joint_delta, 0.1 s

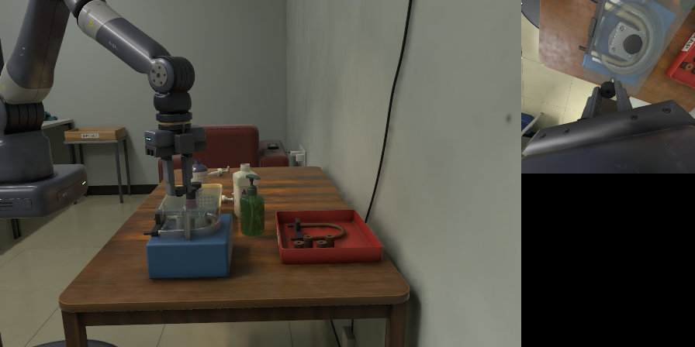R joints 28 44 78 0 58 -156, 502 -238 200, 0 0 -100, 79 62 0, 26. Torso joints 537. Base. Camera 650 -1049 414, 2 97 -23, 100 -3 -2

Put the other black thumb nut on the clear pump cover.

R491511488499499398475
